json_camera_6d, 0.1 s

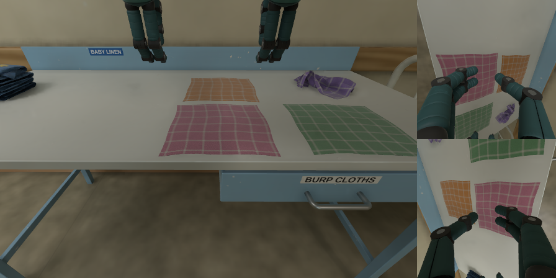R 109 -178 363, 2 46 89, -1 89 -46, 30, tips 0 -24 146, 12 23 147, -12 23 147. L -98 -178 362, 0 46 89, 0 -89 46, 30, tips 0 24 145, 12 -23 147, -12 -23 147. Base. Head 0 34. Camera 1058, 0 -83 -56
{"right": {"position": [0.109, -0.178, 0.363], "rotation": [1.000, -0.003, -0.021, -0.007, 0.888, -0.459], "gripper": 0.030, "thumb": [0.000, -0.024, 0.146], "index": [0.012, 0.023, 0.147], "middle": [-0.012, 0.023, 0.147]}, "left": {"position": [-0.098, -0.178, 0.362], "rotation": [-1.000, -0.004, 0.002, 0.005, -0.888, 0.459], "gripper": 0.030, "thumb": [0.000, 0.024, 0.145], "index": [0.012, -0.023, 0.147], "middle": [-0.012, -0.023, 0.147]}, "base": [0.000, 0.000, 0.000], "head": [0.001, 0.599]}

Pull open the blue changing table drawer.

{"right": {"position": [0.109, -0.178, 0.363], "rotation": [1.000, -0.004, -0.022, -0.007, 0.888, -0.459], "gripper": 0.030, "thumb": [0.000, -0.024, 0.146], "index": [0.012, 0.023, 0.147], "middle": [-0.012, 0.024, 0.147]}, "left": {"position": [-0.098, -0.178, 0.362], "rotation": [-1.000, -0.004, 0.002, 0.005, -0.888, 0.459], "gripper": 0.030, "thumb": [0.000, 0.024, 0.145], "index": [0.012, -0.024, 0.147], "middle": [-0.012, -0.024, 0.147]}, "base": [-0.004, -0.021, 0.000], "head": [0.001, 0.597]}
